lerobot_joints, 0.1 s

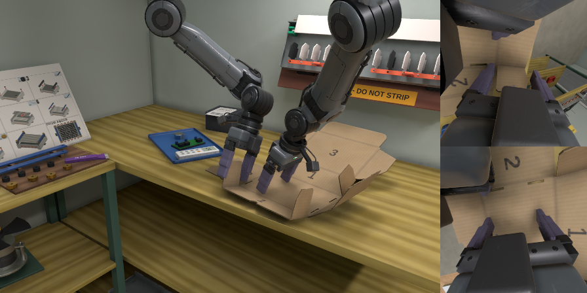R joints 21 3 -83 49 -30 -22 0, 229 69 21, -9 36 -93, 97 24 0, 94. L joints -6 14 -33 67 -60 -59 9, 128 121 46, -41 -10 -91, -88 -22 42, 80. Torso joints 745. Base. Camera -419 -751 512, 47 81 -35, 87 -50 0
{"right_j1.pos": 20.6, "right_j2.pos": 3.4, "right_j3.pos": -83.2, "right_j4.pos": 48.5, "right_j5.pos": -29.7, "right_j6.pos": -21.7, "right_j7.pos": 0.2, "right_grip.pos": 100, "left_j1.pos": -6.0, "left_j2.pos": 13.7, "left_j3.pos": -32.7, "left_j4.pos": 67.4, "left_j5.pos": -59.7, "left_j6.pos": -59.4, "left_j7.pos": 8.6, "left_grip.pos": 85, "t1.pos": 744.9, "forward.pos": 0.0, "left.pos": 0.0, "turn_left.pos": 0.0}

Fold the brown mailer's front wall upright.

{"right_j1.pos": 20.5, "right_j2.pos": 2.1, "right_j3.pos": -83.4, "right_j4.pos": 45.7, "right_j5.pos": -29.1, "right_j6.pos": -20.3, "right_j7.pos": -0.6, "right_grip.pos": 100, "left_j1.pos": -9.8, "left_j2.pos": 19.3, "left_j3.pos": -40.5, "left_j4.pos": 77.5, "left_j5.pos": -45.8, "left_j6.pos": -58.8, "left_j7.pos": 6.5, "left_grip.pos": 85, "t1.pos": 744.9, "forward.pos": 0.0, "left.pos": 0.0, "turn_left.pos": 0.0}
